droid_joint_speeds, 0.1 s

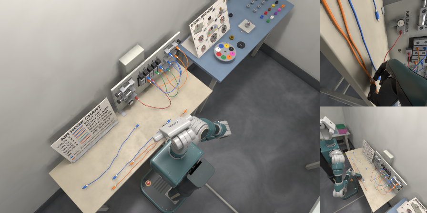R joints -24 38 -48 120 -47 -88 52, 231 -224 11, -1 -64 -77, 100 -2 0, 1, tips 17 36 106, 18 59 107, 6 44 66, -9 40 59, -21 39 54. Torso joints 782. Base. Camera -30 269 1702, 23 -31 -92, -73 -68 4

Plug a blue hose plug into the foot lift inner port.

[-0.04, 0.01, -0.01, 0.01, -0.03, 0.00, 0.03, 1.00, 0.000, 0.000, 0.000, 0.000, 0.000, 0.000, 0.000, 0.000, 0.000, 0.000, 0.000, 0.000, 0.000, 0.000, 0.000, 0.000, 0.000, 0.000, 0.00]
